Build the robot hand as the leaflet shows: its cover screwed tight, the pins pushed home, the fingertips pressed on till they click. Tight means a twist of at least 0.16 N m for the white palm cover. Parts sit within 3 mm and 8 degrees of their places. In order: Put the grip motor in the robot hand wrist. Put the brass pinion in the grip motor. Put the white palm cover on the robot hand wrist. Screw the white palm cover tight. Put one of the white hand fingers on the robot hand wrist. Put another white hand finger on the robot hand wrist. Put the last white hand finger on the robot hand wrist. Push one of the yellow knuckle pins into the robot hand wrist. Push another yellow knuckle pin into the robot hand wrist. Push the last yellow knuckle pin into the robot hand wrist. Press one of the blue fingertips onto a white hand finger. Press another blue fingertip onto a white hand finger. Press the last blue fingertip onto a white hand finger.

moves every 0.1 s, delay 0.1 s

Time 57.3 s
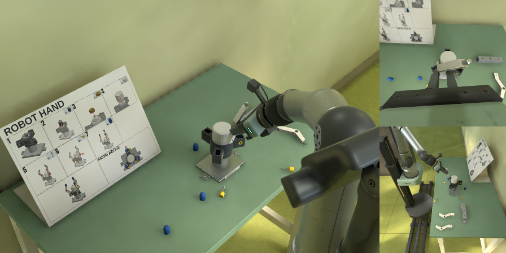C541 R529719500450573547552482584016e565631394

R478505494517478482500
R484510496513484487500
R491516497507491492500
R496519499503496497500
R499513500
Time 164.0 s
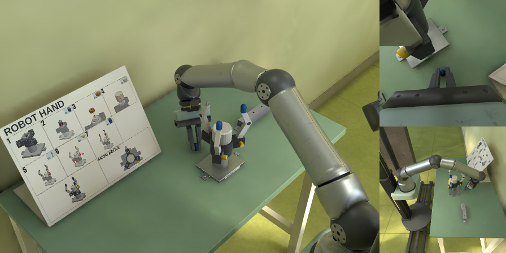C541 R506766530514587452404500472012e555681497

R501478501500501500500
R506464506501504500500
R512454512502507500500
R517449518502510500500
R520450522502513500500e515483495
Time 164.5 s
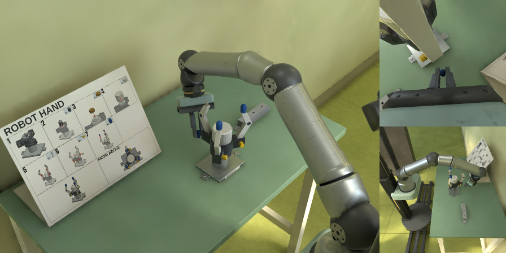C541 R509748533510588453402500479012e561672494

R522450524502514500500
R522450523502514500500
R522450522502514500500
R520450520501516500500
R515451512501519500500
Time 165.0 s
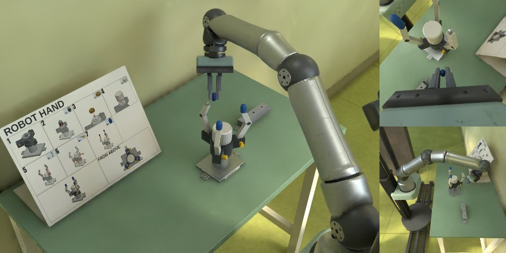C541 R521720546497590456400500507012e569667494

R509456500500522501500
R497466482499525501500
R487479467498526501500
R479490457498525502500
R478497455497523502500
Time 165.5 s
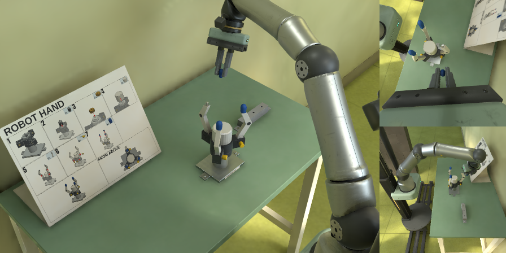C541 R520702538477589461413499550012e577650479

R482505464497517502500
R487511475497511501500
R493516487498506501500
R497518495
R500512499500501500500
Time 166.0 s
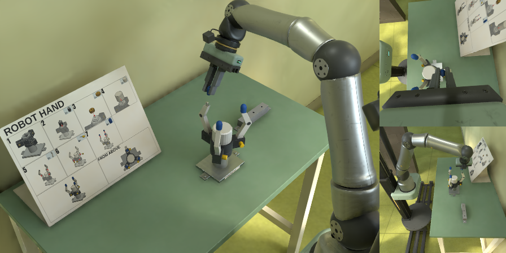C541 R513707523465587464428500569012e580643468

R500505499
R500501500
hold
hold
R500500500
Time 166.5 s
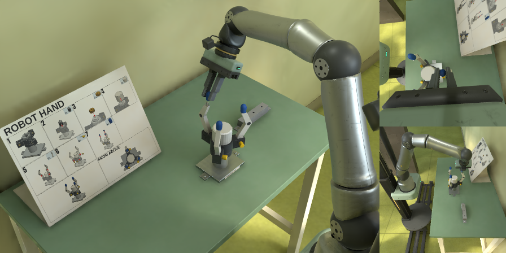C541 R513709523465587464428500570015e580643468

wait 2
R499501500
R498503501499500499500
R497504501498500498500
R498505501
R500505500
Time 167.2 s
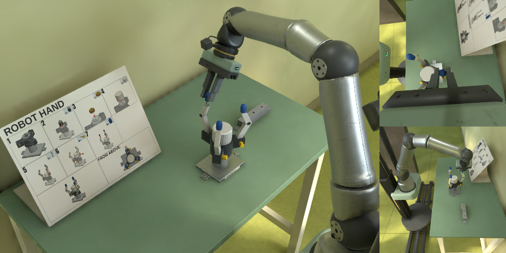C541 R512711523467587463428502569016e579644470

R501505500
R500506500
R500506500
R500506500
R500507500
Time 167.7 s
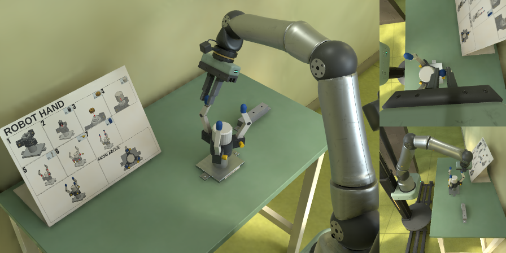C541 R512713523467587463428502570016e579644470

R500507500
R500509500
R500510500
R500510500
R501511500
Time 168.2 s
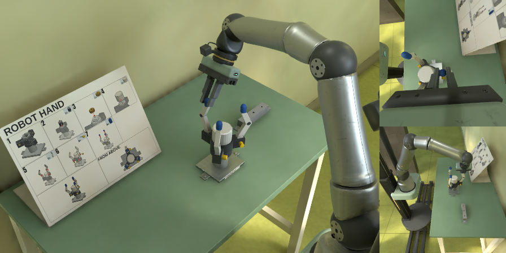C541 R512715523466586463428502569016e579644471

R499501501500500500500
R499500500500500499500
R499501499
hold
hold
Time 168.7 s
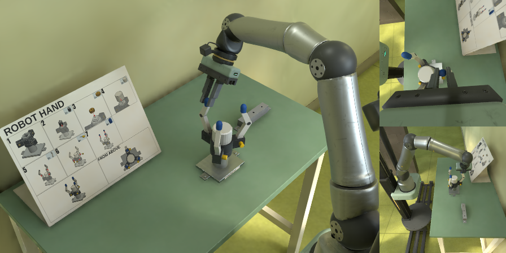C541 R512715523467587463428502569016e579645471

hold
R505501497503501503500
R508502495506501505500
R504502498503501503500
R498504503499500498500
R497504503498500497500
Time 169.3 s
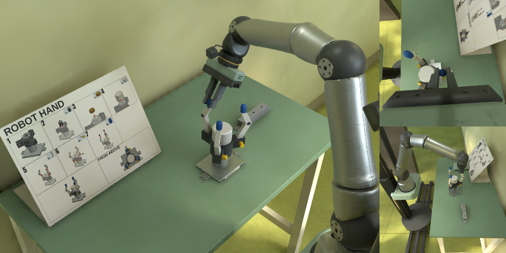C541 R513715523462586467429496570016e581642468

R498503501499500498520
hold
R500503500
R500500500
R500498501
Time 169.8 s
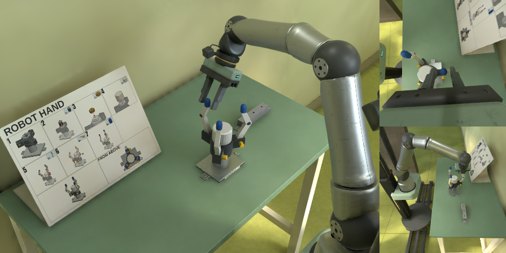C541 R513716523465587465429499570036e580643469

R503490504
R507481506501500500500
R507472501503500497500
R505465492506500493500
R500462477511500489500
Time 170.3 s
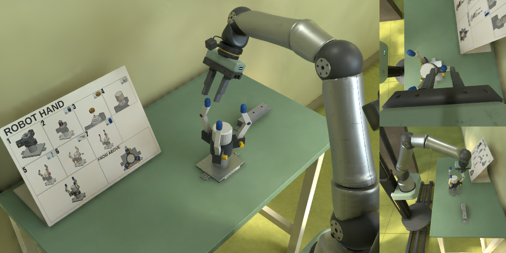C541 R515706524467589468429499570036e581641464

R496463467514500486500
R494468461515500484500
R494474463515500484500
R495483469513500487500
R497493477509500490500
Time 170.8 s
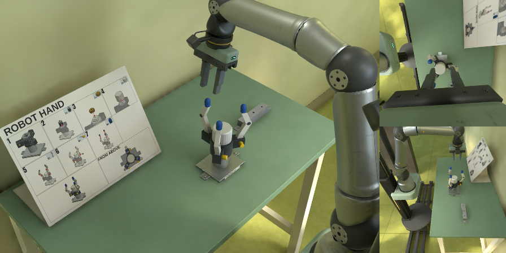C541 R513689506493600494429499570036e582634445

R499499488505500494500
R499500495
hold
hold
hold
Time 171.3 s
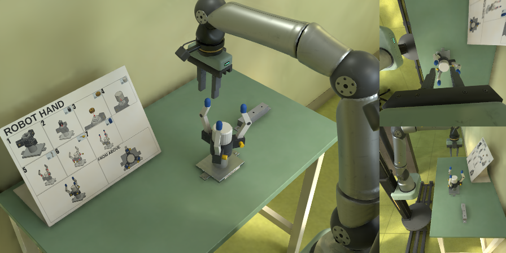C541 R512688501500600500429500570036e582634443

hold
hold
hold
hold
hold
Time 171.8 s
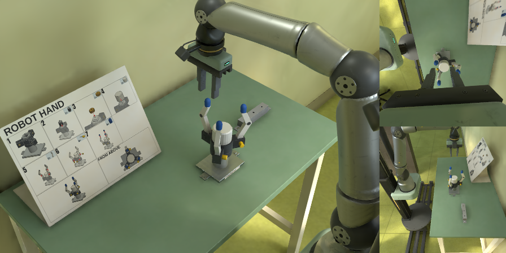C541 R512688501500600500429500570036e582634443

hold
hold
hold
hold
hold
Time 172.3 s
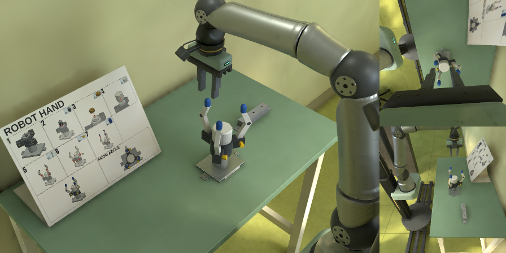C541 R512688501500600500429500570036e582634443

done
